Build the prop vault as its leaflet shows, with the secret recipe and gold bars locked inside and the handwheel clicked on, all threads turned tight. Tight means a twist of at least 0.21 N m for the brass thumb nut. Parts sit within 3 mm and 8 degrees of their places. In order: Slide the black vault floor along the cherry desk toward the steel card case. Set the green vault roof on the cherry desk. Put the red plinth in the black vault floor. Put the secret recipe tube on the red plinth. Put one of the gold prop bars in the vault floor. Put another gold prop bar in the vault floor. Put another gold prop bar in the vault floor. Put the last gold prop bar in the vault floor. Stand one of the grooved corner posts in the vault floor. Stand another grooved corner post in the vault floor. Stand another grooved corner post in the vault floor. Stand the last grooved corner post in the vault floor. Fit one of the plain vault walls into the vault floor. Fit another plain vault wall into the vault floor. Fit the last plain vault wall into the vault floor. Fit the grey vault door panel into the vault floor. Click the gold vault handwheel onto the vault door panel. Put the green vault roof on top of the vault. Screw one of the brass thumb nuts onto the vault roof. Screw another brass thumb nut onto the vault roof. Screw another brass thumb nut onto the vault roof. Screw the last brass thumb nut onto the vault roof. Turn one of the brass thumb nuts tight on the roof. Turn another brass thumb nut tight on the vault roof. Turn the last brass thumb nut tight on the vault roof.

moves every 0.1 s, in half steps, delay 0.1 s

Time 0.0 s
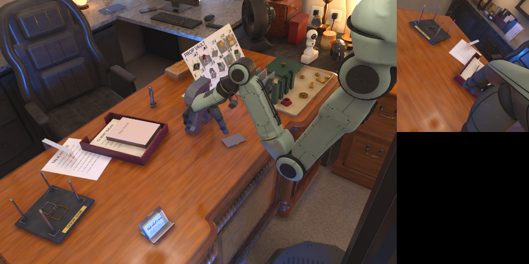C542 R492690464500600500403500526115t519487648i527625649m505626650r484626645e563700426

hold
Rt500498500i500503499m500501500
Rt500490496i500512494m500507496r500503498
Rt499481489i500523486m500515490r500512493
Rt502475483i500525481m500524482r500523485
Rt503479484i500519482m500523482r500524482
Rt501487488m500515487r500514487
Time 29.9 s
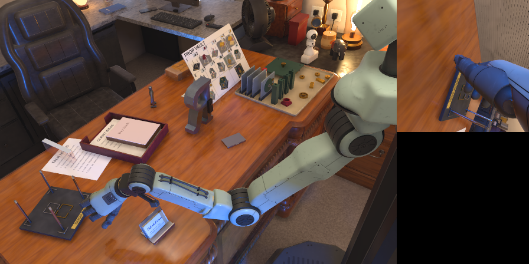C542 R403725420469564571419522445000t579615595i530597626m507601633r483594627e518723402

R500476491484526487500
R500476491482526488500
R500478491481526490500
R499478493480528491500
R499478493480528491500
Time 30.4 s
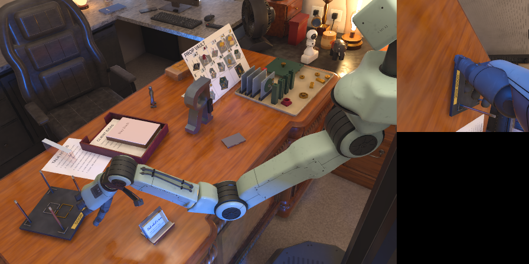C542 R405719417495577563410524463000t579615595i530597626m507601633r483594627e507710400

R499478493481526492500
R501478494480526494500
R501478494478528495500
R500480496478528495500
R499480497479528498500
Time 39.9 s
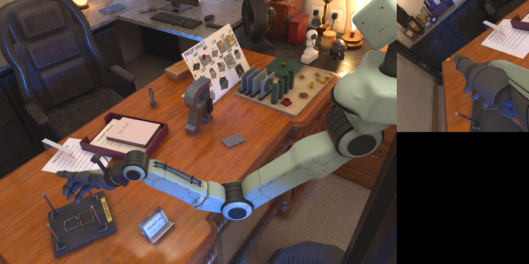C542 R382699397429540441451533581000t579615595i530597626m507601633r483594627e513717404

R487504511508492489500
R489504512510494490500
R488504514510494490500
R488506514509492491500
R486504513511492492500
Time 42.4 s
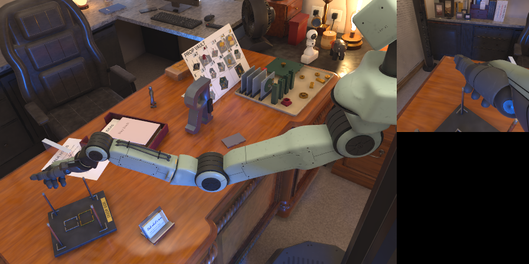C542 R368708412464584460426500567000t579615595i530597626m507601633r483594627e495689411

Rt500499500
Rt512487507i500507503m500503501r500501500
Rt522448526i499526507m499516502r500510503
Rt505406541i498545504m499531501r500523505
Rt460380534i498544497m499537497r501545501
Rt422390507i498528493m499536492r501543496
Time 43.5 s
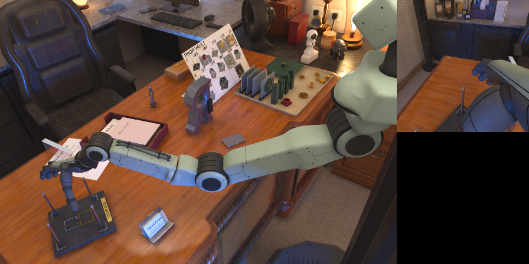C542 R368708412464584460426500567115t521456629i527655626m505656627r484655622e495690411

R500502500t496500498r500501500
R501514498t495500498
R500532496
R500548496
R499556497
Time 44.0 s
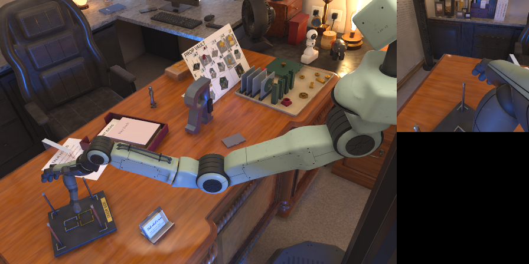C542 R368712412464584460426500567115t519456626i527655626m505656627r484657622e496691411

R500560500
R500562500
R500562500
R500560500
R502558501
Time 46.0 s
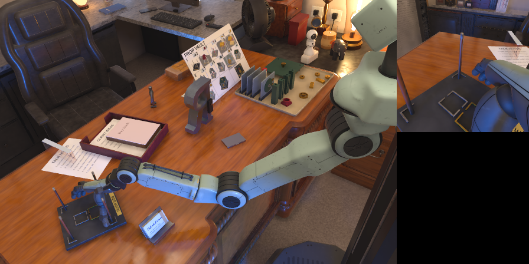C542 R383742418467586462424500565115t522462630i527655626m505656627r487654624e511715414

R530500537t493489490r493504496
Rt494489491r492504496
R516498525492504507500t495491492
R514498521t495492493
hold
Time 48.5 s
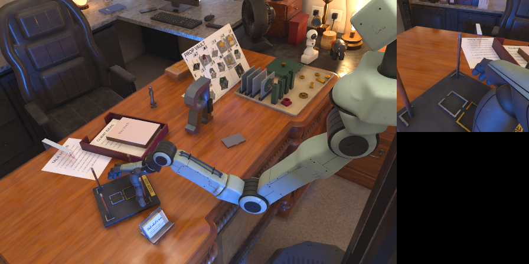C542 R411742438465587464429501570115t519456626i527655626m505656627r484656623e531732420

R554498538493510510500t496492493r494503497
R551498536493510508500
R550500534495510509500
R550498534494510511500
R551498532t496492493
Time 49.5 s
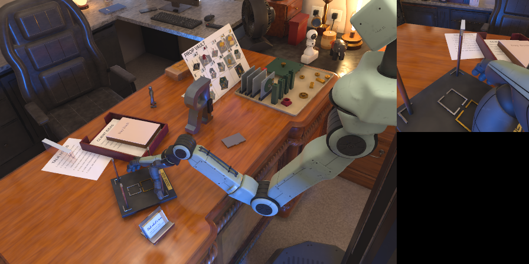C542 R429742447465587465432501573115t520456626i527655626m505656627r483657622e542739421

R552498530r495502498
R552496530
R555496532r496502498
R555496532
R554496531
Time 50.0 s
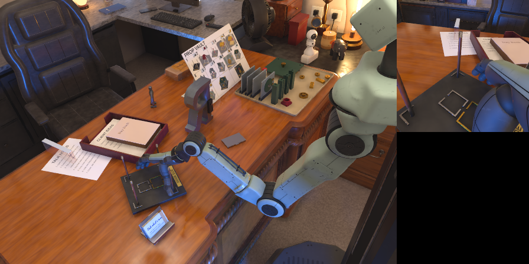C542 R438742450464587465432502573115t520456625i527655626m505656627r484657622e548741422

R547498530496506512500r495502499
R547498530495504509500
R551498532495502509500
R554498534
R555496537494502511500
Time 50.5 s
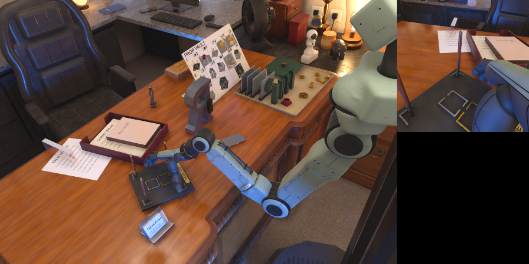C542 R446742453465587465431501572115t521456626i527655626m505656627r484656623e553743422

R555496537t494493493
R551496536494502511500t494493493r495502497
R549498536
R549496536493504510500
R552496535493504510500t494493493r495503497
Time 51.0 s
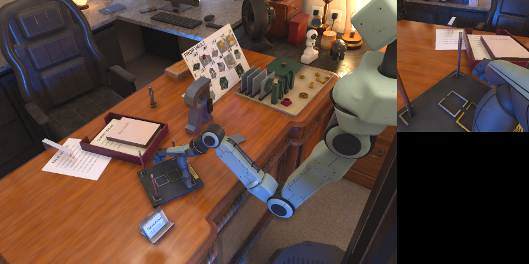C542 R454742458466587464429501570115t520456625i527655626m505656627r484656623e558745423

R553496536
R553496536
R553496533494510511500t494493493r495503497
R548496528493512510500
R548498526493514508500
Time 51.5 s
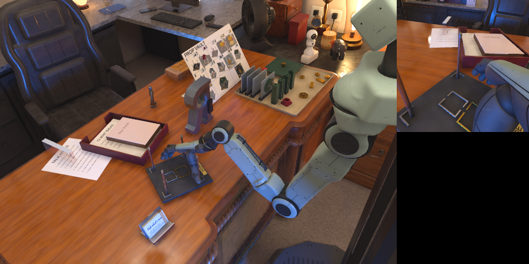C542 R463742462465587464429501570115t518456626i527655626m505656627r484656622e562746423

R553498524495518509500r495503498
R558498522494524511500t496492493
R559498518496528512500t497491492
R555496512496528512500r495502499
R551498507497528510500t498490491r496501499
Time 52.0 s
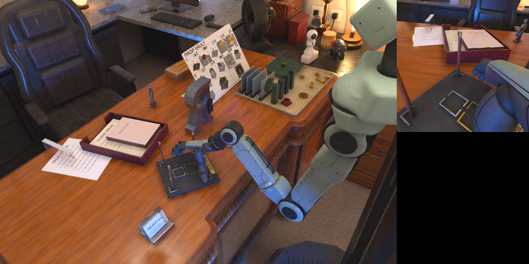C542 R471742465461586469440501580115t517458627i527655626m505656627r483658621e568748421

R547498505499530511500t499490491
R545498501499530511500
R546498500499532511500t500490492r496501499
R545498497501534510500t500490491
R545498497501534510500r496501499
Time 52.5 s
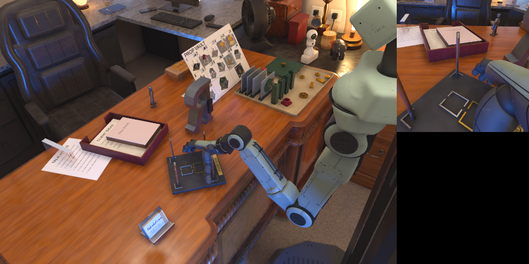C542 R478742466455586476457502590115t519456625i527655626m505656627r484657622e574750415

R545496501501534510500
R544496503501534510500
R542496502501530510500
R533496502501522510500t496492492r493503498
Rr492504497
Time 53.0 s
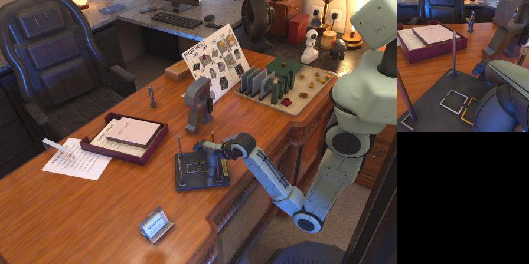C542 R483742465452586486475502597115t520456625i527655626m505656627r486655623e578751411

hold
hold
Rr493503497
R514498503
R507498508501500510500
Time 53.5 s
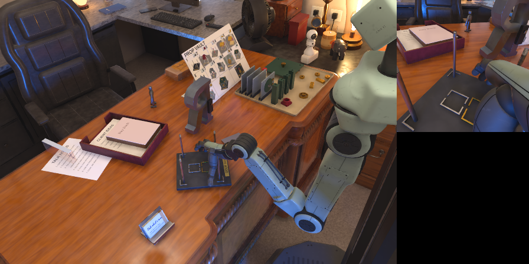C542 R484742465451586487478502597115t518456625i527655626m505656627r484656623e579751410

R498498512501490510500t499492493r493504496
R490498519501484510500
R482500520501480507500t500494495
R478500515500480504500t501498499r499500500
R481500510499484502500t501500500r505498502
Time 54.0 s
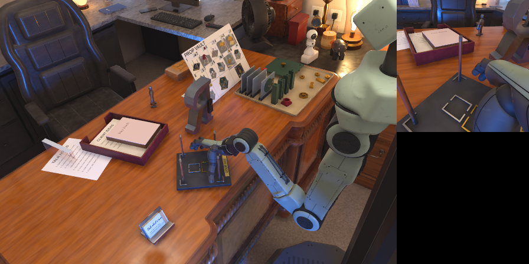C542 R482742468450585480464500593115t518456625i527655626m505656627r477660619e578751412

R490498506501490503500t501500500r506497503
hold
Rr503499501
hold
hold
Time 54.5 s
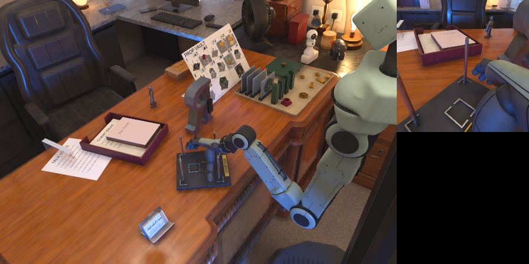C542 R480742469451584477458499591115t519456626i527655626m505656627r484657622e576750414

R500496500
R500486500e497486501
R500476500e500472500
R500468500e500464500
R500462500e497462501
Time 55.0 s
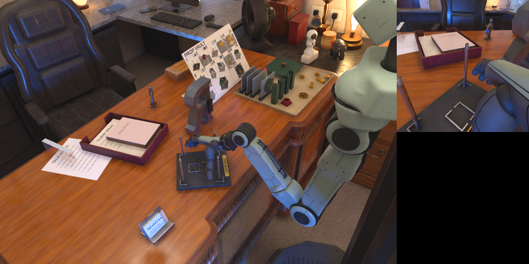C542 R480738469451584477458499591115t519456626i527655626m505656627r484657622e576748414

R500452500e493460505
R500452500e493460505
R500458500e496460503
R500462500e497460501
R500464500e500460500
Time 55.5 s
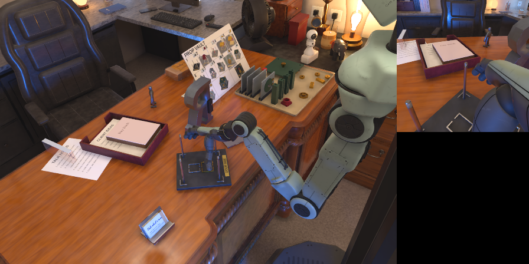C542 R480726469451584478458499591115t519456626i527655626m505656627r484657622e575737415

R500462500e500460500
R500462500e500460500
R500460500e497460501
R500462500e499460502
R500462500e500460500
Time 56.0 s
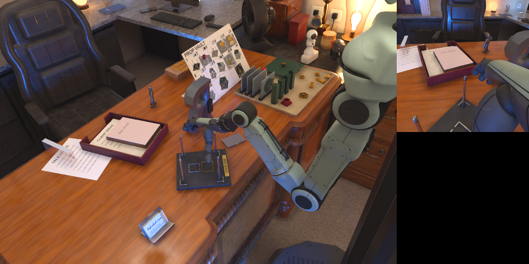C542 R480715469451584477458499591115t519456626i527655626m505656627r484657622e575726415

R500464500e501460498
R500460500e499460502
R500460500e497460501
R500462500e500460500
R500462500e500460500
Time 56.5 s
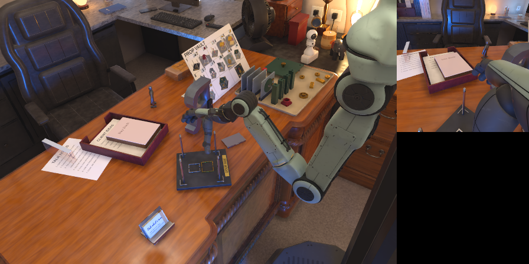C542 R480704469451584477458499591115t519456626i527655626m505656627r484657622e575716415

R500462500e500460500
R500460500e500460500
R500460500e500460500
R500460500e497460501
R500462500e500460500
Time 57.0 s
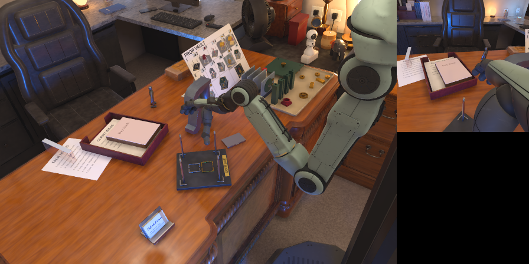C542 R480694469451584477458499591115t519456626i527655626m505656627r484657622e575705415

R501460498e500460500
R501462498e500460500
R500462500e500460500
R500464500e500460500
R500470500e504462497
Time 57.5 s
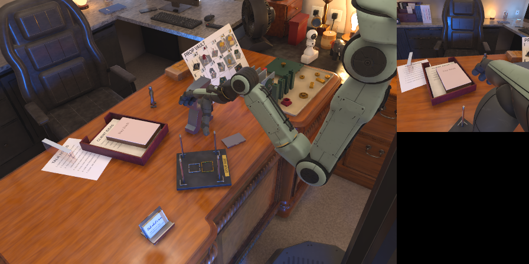C542 R480683469451584477458499591115t519456626i527655626m505656627r484657622e575694415

R500480500e505468496
R500488500e504482497
R500496500
hold
hold
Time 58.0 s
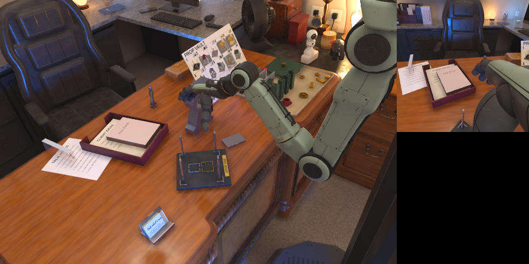C542 R480679469451584477458499591115t519456626i527655626m505656627r484657622e576688414

hold
Rt500501501i500499502
Rt501506507i501493509m501496504r499489506
Rt501516515i503483517m502488512r499446513
Rt499525518i503474520m502478519r501405488
Rt502523514i503479513m502475518r503409455
Rt501516508i501485507r501448451
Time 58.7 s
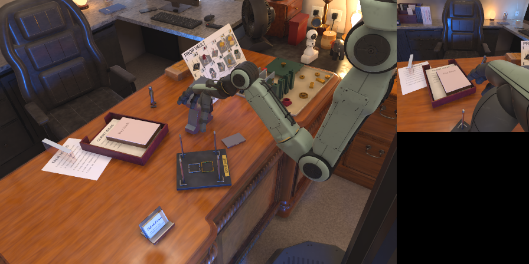C542 R480679469451584477458499591115t520470640i530641642m507645639r485601633e576688414

Rt500508504i500493503m501490505r501485468
Rr501498492
Rr501499494
R500498504501500498500t500504501i500499500m500499500
R502494513t500502501m500498500
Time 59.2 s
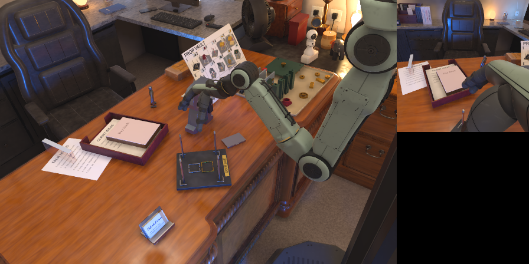C542 R480679469451584478458499591115t519487647i531625649m508626650r486549583e576688414

R502492522502500496500t500504501i500497500m500497499
R501492528502500496500t500503501i500498501m500499500
R503494529501500494500t500512503i500493502m500495501r500501498
R504498527t500501500i500496500m500497500r500500501
R503496529502500496500t500502499m500495500r500500501
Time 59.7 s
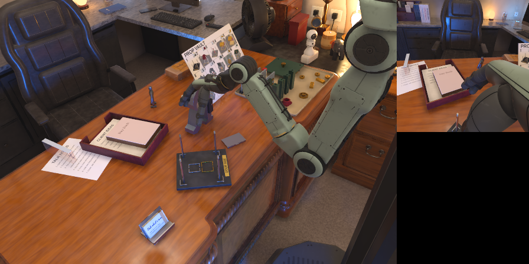C542 R480678475454586478458500591109t519494649i530621651m508623650r487548579e573687418

R504496527503500495500i500500499m500496500
R501498528503500495500t500502499i500497499m500495500
R501498528503500495500t500503500i500496500m500495500
R503498529t500505500i500495500m500496500
R504498527502500496500t500505501m500498500
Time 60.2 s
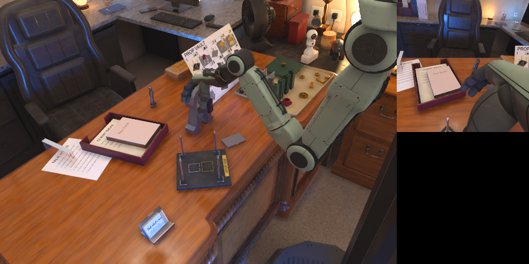C542 R481677482457588480457500590099t520497649i530615650m508616650r487548580e569685423

R504498527503500495500t500514501i500493501m500494500r500500497
R503498529505500496500t500501500i500499500m500499500r499500500
R501498528503500495500t500501499i500497500m500497500r500500501
R502498526t500499499i500498499m500496500
R503498529502500496500t500503500i500496500
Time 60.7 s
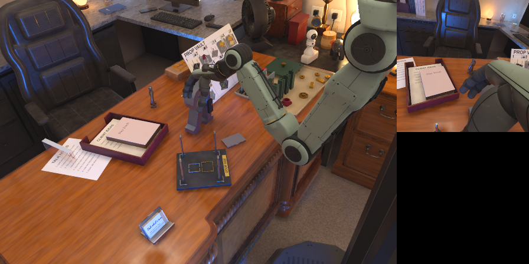C542 R482677490461590481457500590086t519504649i530609650m508611650r486548579e566683428

R503500529503500495500t500504500i500496500m500495500
R504498527503500495500t500505500i500495500m500495500
R504498527502500496500m500495500
R504498527504500497500t500504500i500495500m500495500
R503498529505498496500t500504500i500496500m500495500
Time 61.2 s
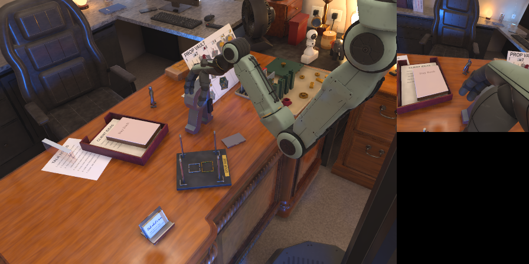C542 R483677498465592483457500590073t520510649i530602650m508603650r487548580e563681433

R501500528503500495500t500504500i500495500m500495500
R502500526502500496500t500504500i500496500m500496500
R504500527502500496500t500504500i500495500m500495500
R503498529503500495500t500504500
R503498529503500495500t500504500i500495500m500495500
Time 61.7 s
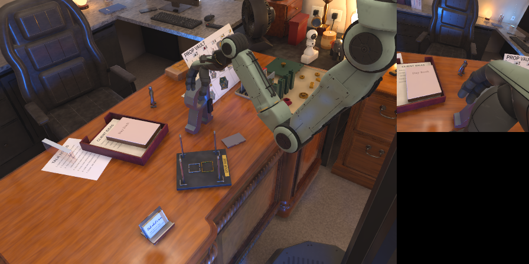C542 R484677506469594485456500590061t520515649i530596650m508596650r487548580e561679438

R502498526502500496500t500504500
R502500526502500496500t500504500i501495500m500495500
R503500529503500495500t500504500
R504498527t500504500i500495500m500495500
R503498524504500497500t500504500
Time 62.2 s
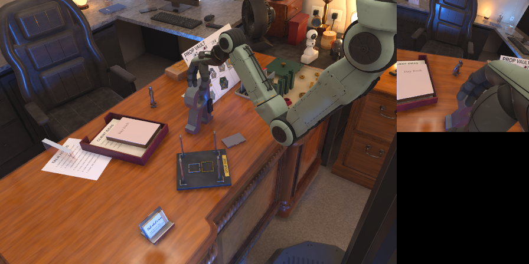C542 R485677513473595486456500590050t520521649i531590650m508590650r487548580e559676443

R500500516504500497500t500504500
R501500507t500506499i500497499m500497499r500500499
Rt500501500i500499500m501500500
Rt500501500i500501500m500501500
hold
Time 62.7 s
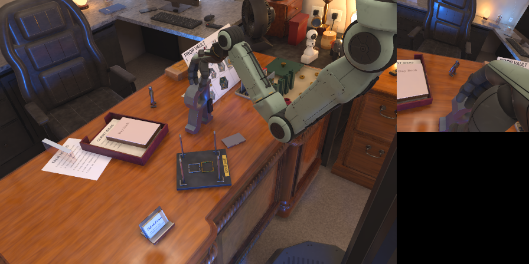C542 R486677518475596488456500590038t520527648i531585650m508585650r487548579e558675445

Ri500501500 B500500501
B500500506
B500500513
B500500519
B500500525
R497500496 B500500531
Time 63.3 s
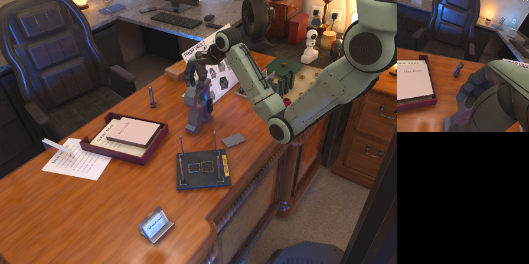C542 R482677513475596487453500588040t520527649i531586650m508586650r487548579e557675443

B500500537
B500500542
R500498500500498500500 B500500547
B500500551
R498500499 B500500556
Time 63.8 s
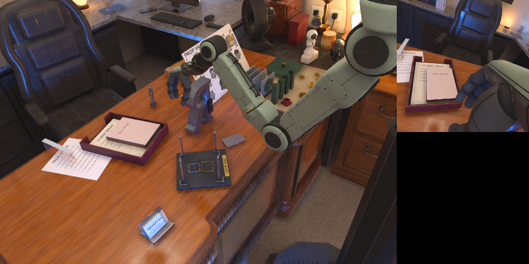C542 R466677493477596483440500580040t520527649i531586650m508586650r487548579e551675435

B500500560
B500500562
B500500564
B500500567
B500500568
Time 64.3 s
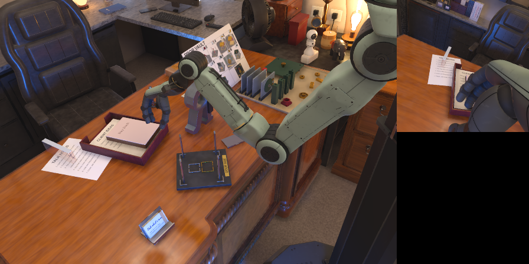C542 R448677458482596479423500564040t520527649i531586650m508586650r487548579e544675421

B500500568
B500500568
B500500568
B500500567
B500500565
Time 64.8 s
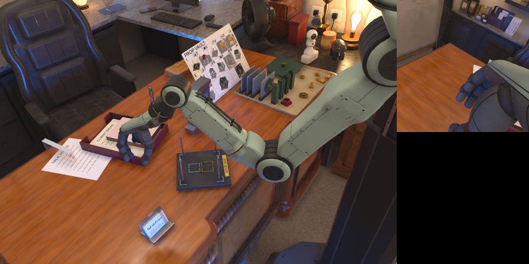C542 R438677415488596475409500542040t520527649i531586650m508586650r487548579e541675404

B500500562
B500500560
B500500556
B500500552
B500500548
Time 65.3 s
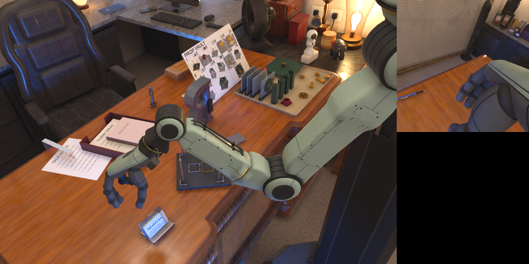C542 R439677374494596473402500519040t520527649i531586650m508586650r487548579e541675388

B500500543
B500500537
R501500503 B500500532
B500500526
B500500520
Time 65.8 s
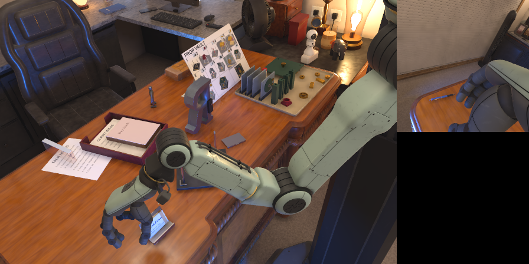C542 R445677348499596472400500504040t520527649i531586650m508586650r487548579e544675377

B500500514
R499498502 B500500507
B498500502
R499500502 B493500500
B485500499
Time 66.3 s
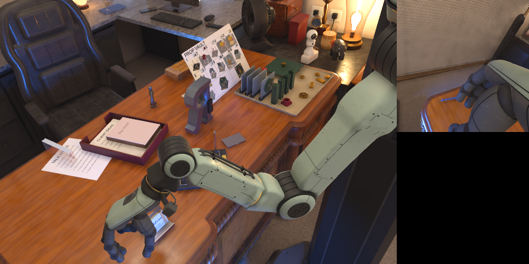C542 R448677341500596472400500499040t520527649i531586650m508586650r487548579e545675375

R503498504500502500500 B476500499
B468500500
B461500500
B455500500
B449500500
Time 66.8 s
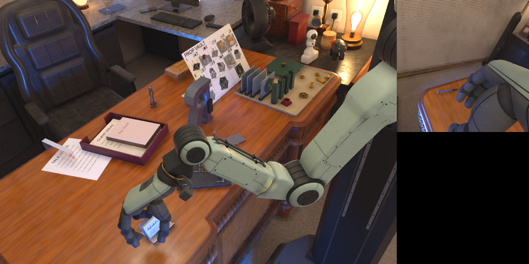C542 R457677352500596472400500500040t520527649i531586650m508586650r487548579e555675385

B445500500
B442500500
B439500500
B438500500
B438500500
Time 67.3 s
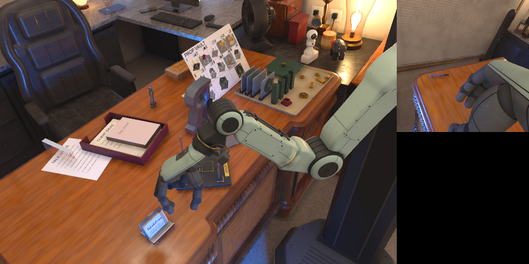C542 R475677373500596472400500500040t520527649i531586650m508586650r487548579e575675408

B440500500
B442500500
B445500500
B450500500
B456500500
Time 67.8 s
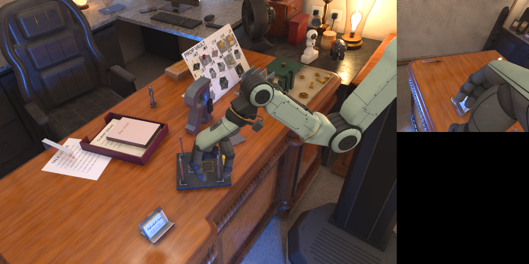C542 R499677400500596472400500500040t520527649i531586650m508586650r487548579e596675433

B462500500
B469500500
B477500500
B485500500
B493500500
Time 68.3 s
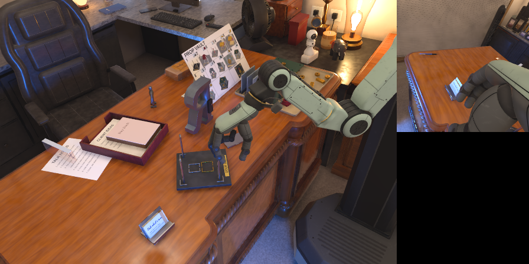C542 R512676415500596472400500500040t520527649i531586650m508586650r487548579e609675447

B498500498
B500500494
B501500487
B501500481
B500500475
